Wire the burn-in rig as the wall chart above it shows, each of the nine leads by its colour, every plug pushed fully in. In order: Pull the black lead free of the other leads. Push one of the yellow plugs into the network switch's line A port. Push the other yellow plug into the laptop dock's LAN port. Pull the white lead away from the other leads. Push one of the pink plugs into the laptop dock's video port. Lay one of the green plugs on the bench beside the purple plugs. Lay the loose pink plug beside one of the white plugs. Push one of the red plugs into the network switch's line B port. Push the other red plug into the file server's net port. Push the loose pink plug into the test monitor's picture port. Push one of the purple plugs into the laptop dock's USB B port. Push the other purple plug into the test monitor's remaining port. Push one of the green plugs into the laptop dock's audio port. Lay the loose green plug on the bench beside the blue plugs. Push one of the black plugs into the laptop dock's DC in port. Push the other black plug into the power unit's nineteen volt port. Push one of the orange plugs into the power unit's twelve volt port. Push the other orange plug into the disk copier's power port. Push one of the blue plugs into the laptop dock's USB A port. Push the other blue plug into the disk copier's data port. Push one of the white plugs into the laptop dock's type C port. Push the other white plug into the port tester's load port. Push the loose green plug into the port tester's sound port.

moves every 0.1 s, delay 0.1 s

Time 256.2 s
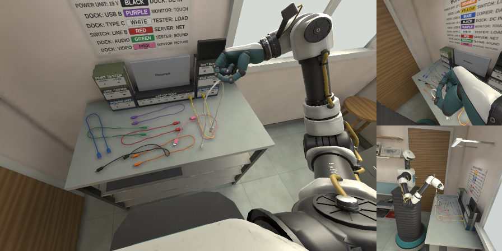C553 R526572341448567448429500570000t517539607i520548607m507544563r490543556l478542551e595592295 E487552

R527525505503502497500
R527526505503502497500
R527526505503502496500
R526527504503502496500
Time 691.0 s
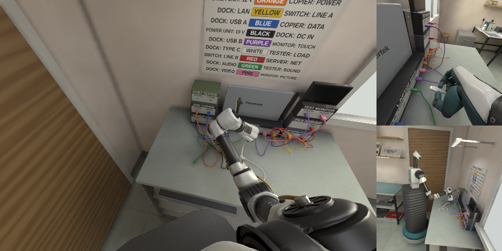C547 R578650371520587546591500459002t519534607i518557609m506545563r490543556l478541551e556628283 E479547

hold
R500499499
R502500499
R503500499
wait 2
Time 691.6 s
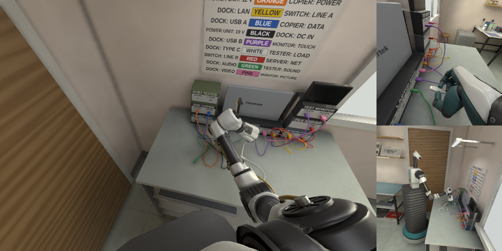C547 R579650371520587546591500459002t519534607i518557609m506545563r490543556l478541551e557628282 E479547

hold
B501503500
B506512500
B512524499
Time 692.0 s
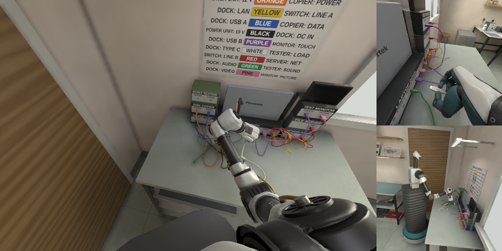C547 R579650371520587546591500459002t519534607i518557609m506545563r490543556l478541551e557628282 E479547

R494497499500501499500 B515530499
B513526499
R499499501 B507514500
hold
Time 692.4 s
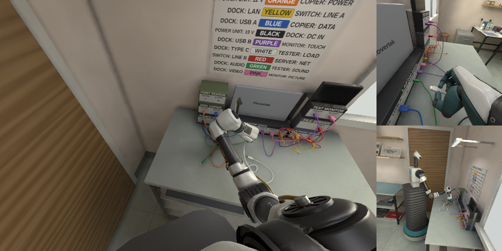C547 R579649370521587545591500459002t519534607i518557609m506545563r490543556l478541551e558628282 E479547

hold
hold
hold
hold
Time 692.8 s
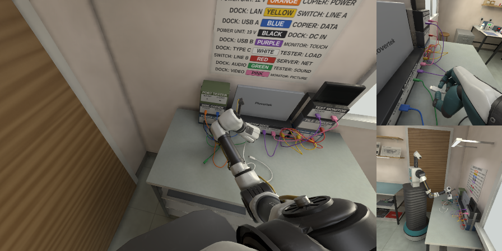C547 R579651370520587545591500459002t519534607i518557609m506545563r490543556l478541551e557628282 E479547

hold
hold
hold
hold
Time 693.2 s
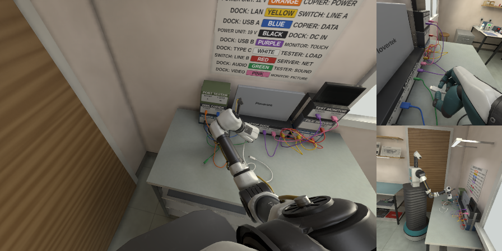C547 R579650370521587545591500459002t519534607i518557609m506545563r490543556l478541551e558628282 E479547

hold
hold
hold
R502503501500498500500
